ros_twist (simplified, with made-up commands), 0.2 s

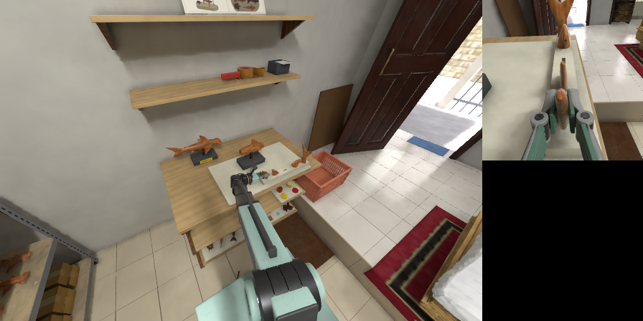R 596 -369 89, 1 -97 -23, -100 -1 0, 11. Base. Camera 28 130 877, 65 -36 -67, -48 -88 0

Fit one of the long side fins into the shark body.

twist: {linear: {x: 0.001, y: 0.000, z: 0.067}, angular: {x: 0.00, y: 0.00, z: 0.00}}
gripper: {position: 0.000}
cmd_vel: {linear: {x: 0.000, y: 0.000}, angular: {z: 0.00}}
